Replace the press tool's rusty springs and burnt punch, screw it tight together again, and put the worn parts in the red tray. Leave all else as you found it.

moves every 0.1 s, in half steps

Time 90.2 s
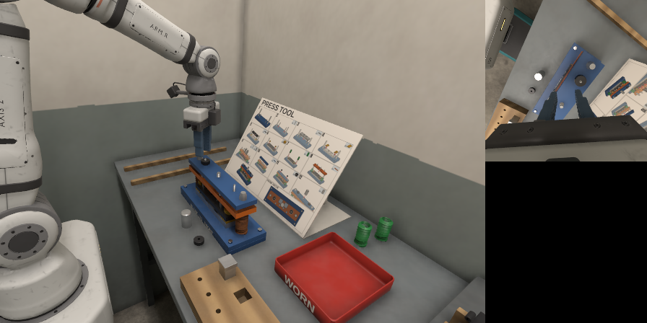C526 R476578421500600499539501592033e417484360

R500538547502532501500
R500544520503520500500
R500542507
R500534500
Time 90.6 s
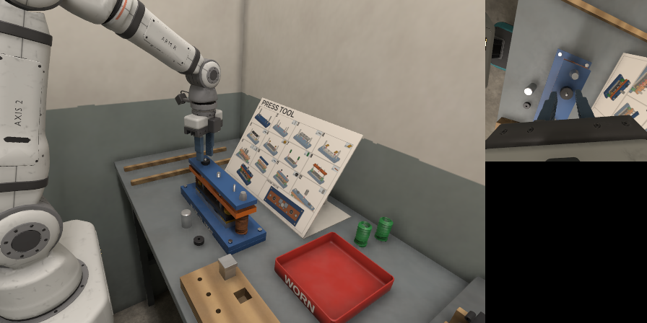C526 R476587427500600500553500585033e421486366

R500526500
R501514498
hold
R500500500
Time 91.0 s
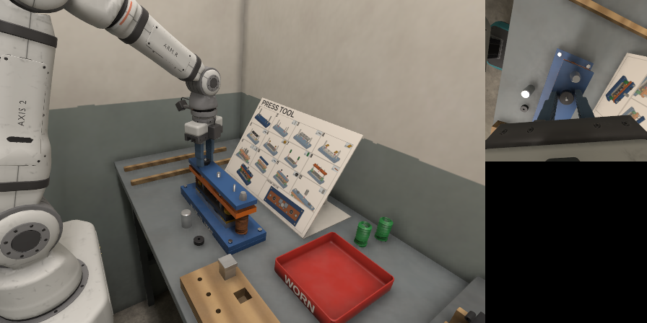C526 R476590427500600500552500585033e422487367

R500500500500500500467
hold
hold
hold
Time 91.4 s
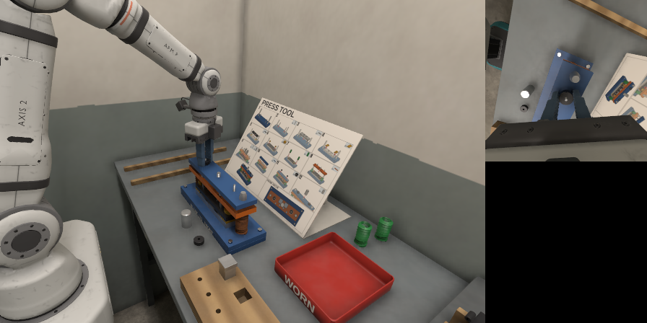C526 R477590428500600500552500585025e422487368

hold
hold
R498500499500456500500
R498498499500412500500
R498498499498394499500
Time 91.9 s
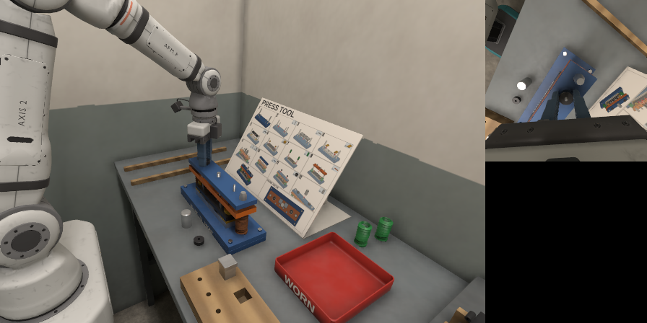C526 R476590427500600500524500597025e422487368

R498500499498394499500
R500500500498394499500
R500498500500394500500
R500498500500392500500
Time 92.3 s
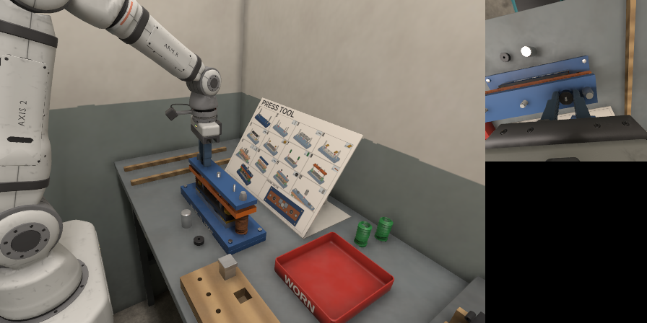C526 R476590427500600500449500586025e422487368

R499498502500392500500
R499498502501392498500
R499498502501394498500
R499498502501394498500
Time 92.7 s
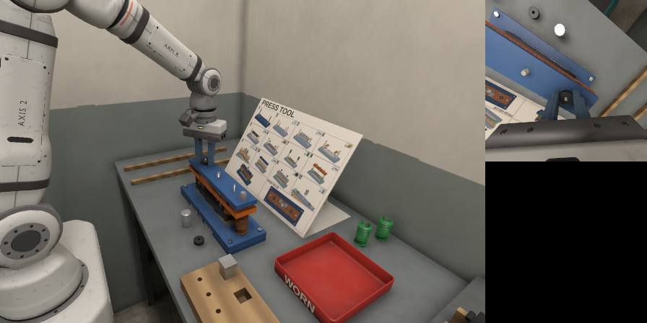C526 R477590427500600500403500524025e422487368

R499498502500392497500
R499498502500392497500
R496500502501394498500
R496500502501394498500
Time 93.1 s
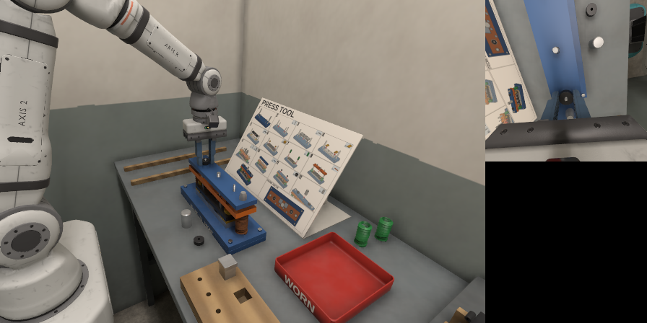C526 R477590427500600500414500449025e422487368

R496500502501392498500
R496498502500392500500
R496498502500394500500
R496500502500394500500
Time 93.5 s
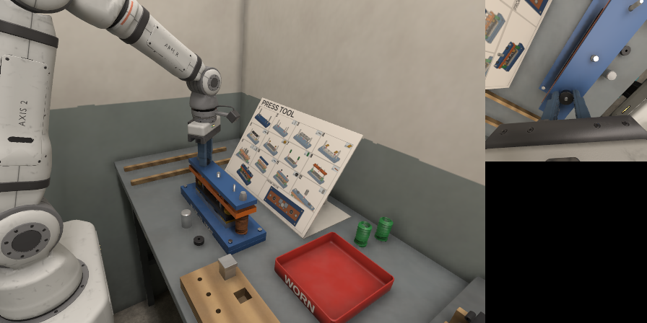C526 R477590427500600499476500403025e422487368

R497500500500392500500
R496500499500392500500
R496500499500400500500
R496500499500436500500
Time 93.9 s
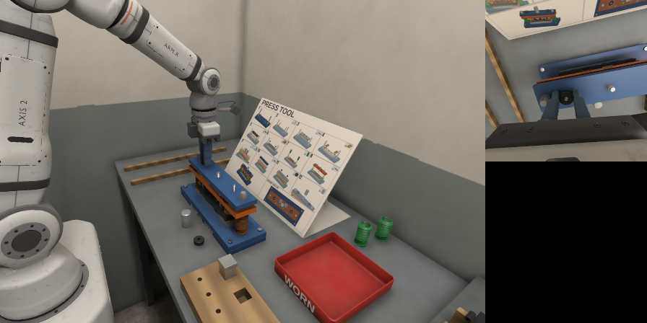C526 R477590427500600500550500413025e422487368

hold
hold
hold
R496500499502500501510
R496500499502500501508
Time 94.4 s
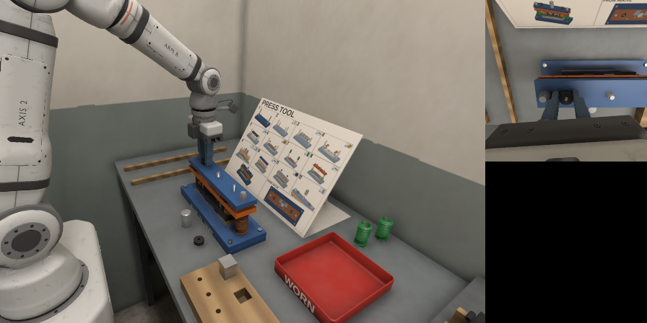C526 R477590428500600500559500420025e422487368

R496500499500502500500
hold
hold
hold
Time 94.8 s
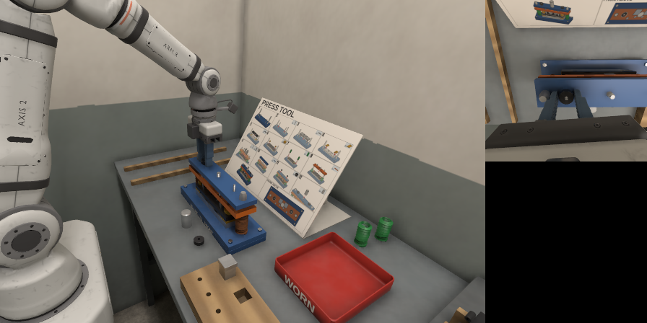C526 R476590427500600500559500419033e422487368

R500498500
hold
R500500500500526500500
R500500500500570500500
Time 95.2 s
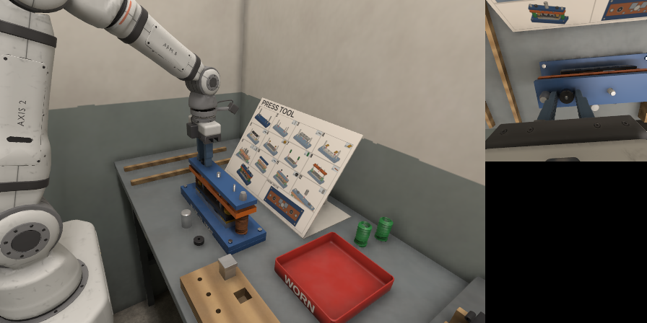C526 R476590427500600500553500415033e422487367

R500500500502602501500
R500500500502612501500
R501500498499614502500
R500500500499614502500
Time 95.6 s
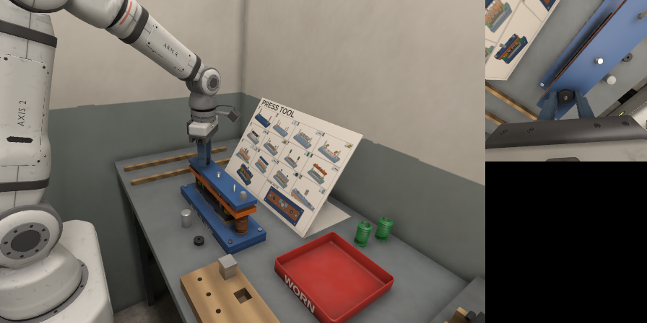C526 R476590427500600500468500405033e422487368

R500500500500614500500
R498498499500614500500
R500498500500614500500
R500500500500614500500
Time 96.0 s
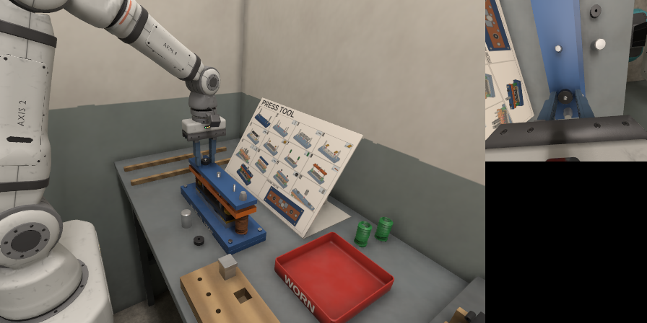C526 R476590427500600500413500451033e422487367

R500500500500614500500
R500500500502614501500
R500500500502614501500
R500500500500614503500
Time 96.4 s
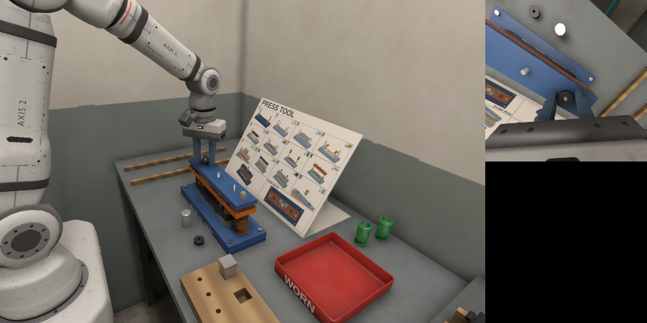C526 R476590427500600500409500542033e422487367

R500498500499614502500
R500500500500614500500
R498500499500614500500
R498500499502614501500
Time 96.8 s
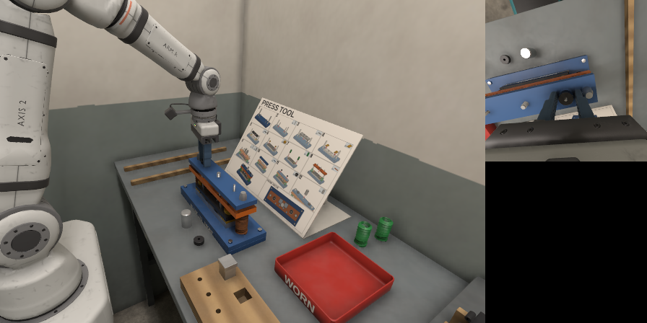C526 R476590427500600500470500595033e422487368

R500498500502614501500
R500500500500614500500
R500500500499614502500
R500500500499614502500
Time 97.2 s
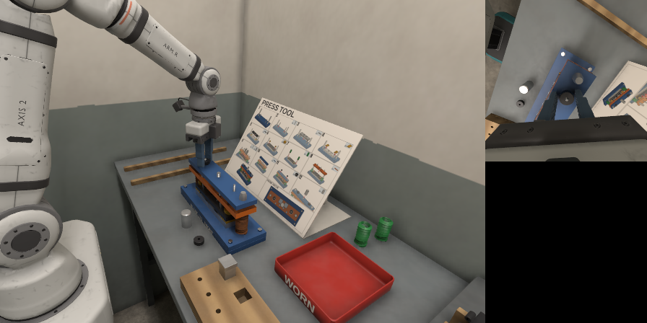C526 R476590427500600500551500586033e422487368

R500500500500614500500
R500500500500614500500
R500498500502614501500
R500498500502614501500
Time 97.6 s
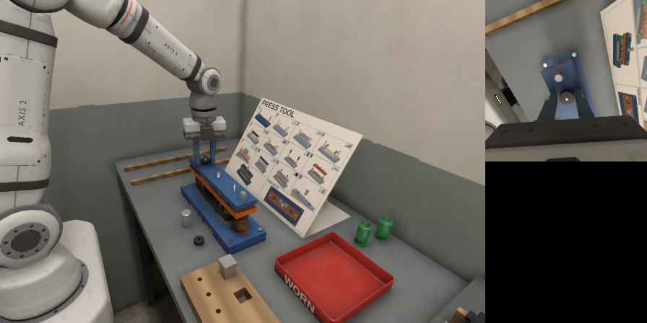C526 R476590427499600500598500520033e422487368

R500500500500614500500
R500500500500614500500
R500500500500588500500
R500500500500544500500
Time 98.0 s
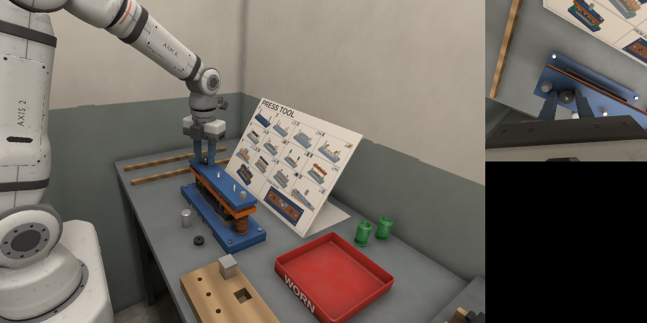C526 R476590427500600500588500452033e422487367

R500500500
hold
R500498500500500500500
hold
